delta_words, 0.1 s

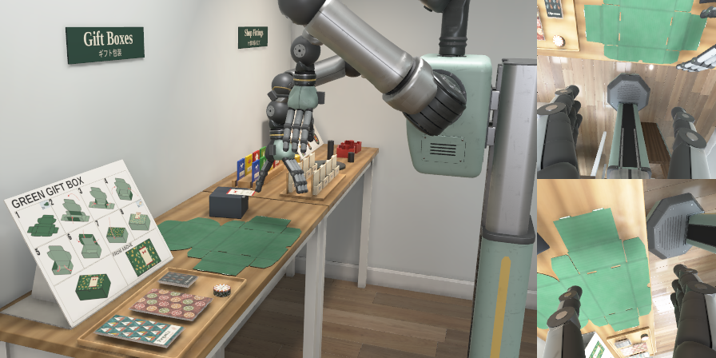R 43 489 1770, 3 98 -20, 89 -12 -44, 126, tips 0 -75 145, 23 74 147, 0 74 147, -23 74 147. L 95 299 1548, 0 100 0, 33 0 94, 126, tips 0 76 145, 23 -74 147, 0 -74 147, -23 -74 147. Base. Camera 1408, 0 25 97, 100 -2 0

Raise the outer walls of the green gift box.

R left 9 up 8 away 13 tipaway 5 ccw 4 tipleft 1 L right 0 B500500500
